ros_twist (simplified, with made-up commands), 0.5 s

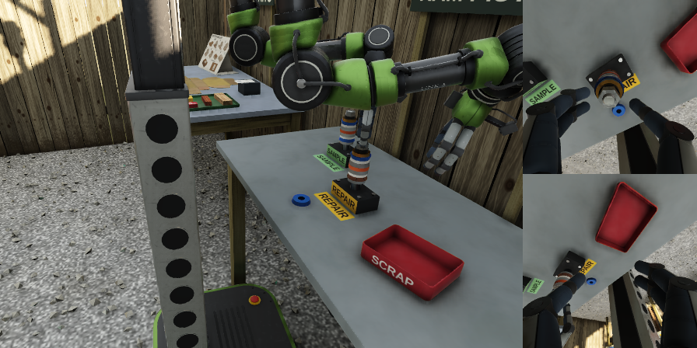R 416 -293 237, -31 16 -94, -61 -79 7, 69, tips 0 -44 146, 12 42 147, -12 42 147. L 395 -64 202, 0 0 -100, -54 -84 0, 55, tips 0 36 145, 12 -36 147, -12 -36 147. Base. Camera -107 -807 520, 25 86 -45, 96 -27 2

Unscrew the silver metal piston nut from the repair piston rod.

right_twist: {linear: {x: 0.000, y: 0.000, z: 0.000}, angular: {x: 0.00, y: 0.00, z: 0.00}}
right_gripper: {position: 0.069}
right_thumb: {thumb_x: 0.000, thumb_y: 0.000, thumb_z: 0.000}
right_index: {index_x: 0.000, index_y: 0.000, index_z: 0.000}
right_middle: {middle_x: 0.000, middle_y: 0.000, middle_z: 0.000}
left_twist: {linear: {x: 0.000, y: 0.001, z: -0.008}, angular: {x: 0.00, y: 0.00, z: 0.00}}
left_gripper: {position: 0.048}
left_thumb: {thumb_x: 0.000, thumb_y: 0.000, thumb_z: 0.000}
left_index: {index_x: 0.000, index_y: 0.003, index_z: 0.000}
left_middle: {middle_x: 0.000, middle_y: 0.003, middle_z: 0.000}
cmd_vel: {linear: {x: 0.000, y: 0.000}, angular: {z: 0.000}}
